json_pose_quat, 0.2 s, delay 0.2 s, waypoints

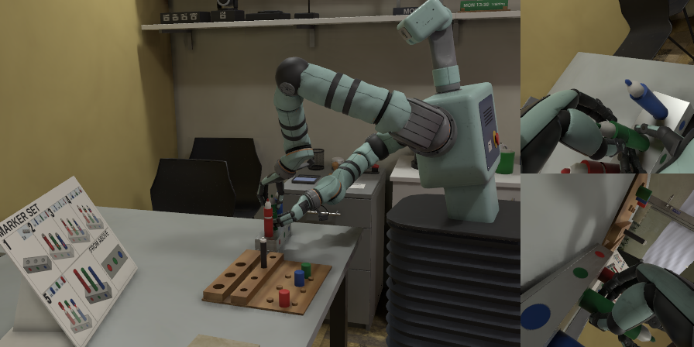R 528 111 67, 90 28 -34, -30 95 0, 20, tips 13 22 104, 20 54 105, 5 54 105. L 533 113 116, 0 1 -100, -100 4 0, 21, tips 13 -22 105, 20 -55 106, 6 -55 105. Base. Camera -231 1541 610, 48 -85 -24, -88 -48 -3
{"right": {"position": [0.528, 0.111, 0.067], "rotation": [0.566, -0.125, 0.810, 0.087], "gripper": 0.020, "thumb": [0.013, 0.022, 0.104], "index": [0.020, 0.054, 0.105], "middle": [0.005, 0.054, 0.105]}, "left": {"position": [0.533, 0.113, 0.116], "rotation": [0.002, -0.692, 0.722, 0.002], "gripper": 0.021, "thumb": [0.013, -0.022, 0.105], "index": [0.020, -0.055, 0.106], "middle": [0.006, -0.055, 0.105]}, "base": [0.000, 0.000, 0.000]}

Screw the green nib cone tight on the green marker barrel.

{"right": {"position": [0.528, 0.111, 0.066], "rotation": [0.566, -0.124, 0.810, 0.088], "gripper": 0.006, "thumb": [0.014, 0.035, 0.101], "index": [0.019, 0.048, 0.103], "middle": [0.005, 0.045, 0.102]}, "left": {"position": [0.532, 0.113, 0.116], "rotation": [0.000, -0.867, 0.499, 0.000], "gripper": 0.034, "thumb": [0.013, -0.013, 0.105], "index": [0.020, -0.065, 0.106], "middle": [0.006, -0.065, 0.105]}}
